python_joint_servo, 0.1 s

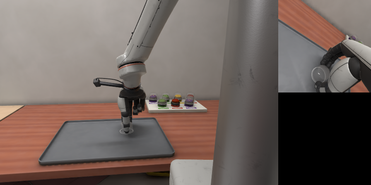R joints -41 20 123 -87 27 103, 527 317 838, 3 -1 -100, 100 7 3, 54, tips 22 29 176, 34 104 178, 9 104 178, -14 57 94, -31 55 84. Torso joints 491. Base. Camera -215 249 1143, 97 2 -22, 3 -100 0
arm.servo_j([-0.722, 0.348, 2.153, -1.516, 0.466, 1.797])
arm.gripper.move(0.054)
arm.move_thumb(0.022, 0.029, 0.176)
arm.move_index(0.034, 0.104, 0.178)
arm.move_middle(0.009, 0.104, 0.178)
arm.move_ring(-0.014, 0.057, 0.094)
arm.move_little(-0.031, 0.055, 0.084)
torso.move(0.491)
base.move(0.000, 0.000, 0.000)

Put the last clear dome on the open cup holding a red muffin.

arm.servo_j([-0.722, 0.347, 2.153, -1.517, 0.467, 1.797])
arm.gripper.move(0.049)
arm.move_thumb(0.022, 0.033, 0.176)
arm.move_index(0.034, 0.100, 0.178)
arm.move_middle(0.009, 0.099, 0.178)
arm.move_ring(-0.014, 0.057, 0.093)
arm.move_little(-0.030, 0.055, 0.084)
